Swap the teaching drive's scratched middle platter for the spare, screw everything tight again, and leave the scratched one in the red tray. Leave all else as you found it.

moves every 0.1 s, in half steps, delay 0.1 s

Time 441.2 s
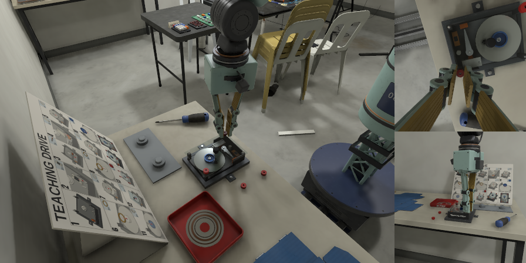C543 R520625391500600500400500502015e592449413

R500498500500584500500
R500498498500584500500
R500498500500582500500
R500498500500582500500
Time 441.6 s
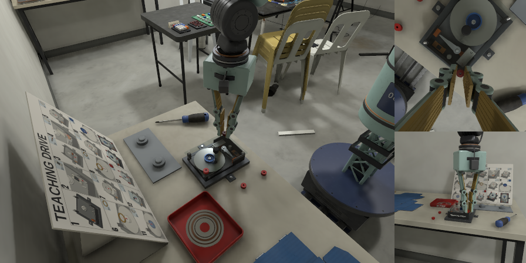C543 R520625391500600500416500554015e592449413

R500498500500582500500
R500498500500556500500
hold
hold
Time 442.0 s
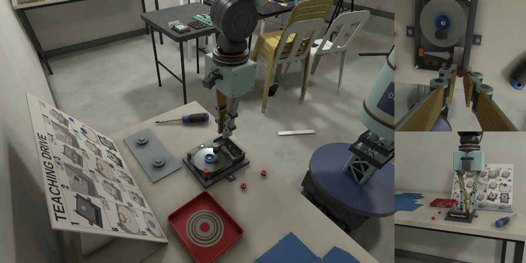C543 R520625391500600500450500587015e592449413

R500498500500500500500
hold
R500498500500500500510
R500498500500500500508
hold
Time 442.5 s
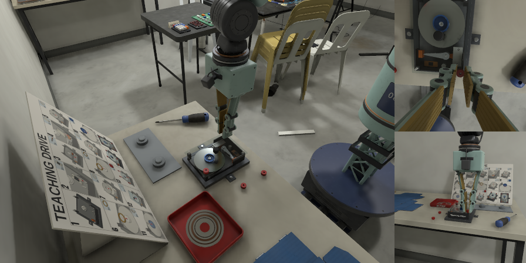C543 R520625391500600500450500587023e592449413

hold
R500502500500498500500
R500502500500472500500
R500500500500438500500
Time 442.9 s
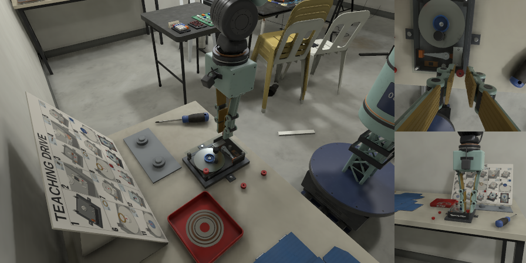C543 R520625391500600500448500585023e592449413

R500500500500420500500
R500500500500416500500
R500500500500416500500
R500500500500416500500
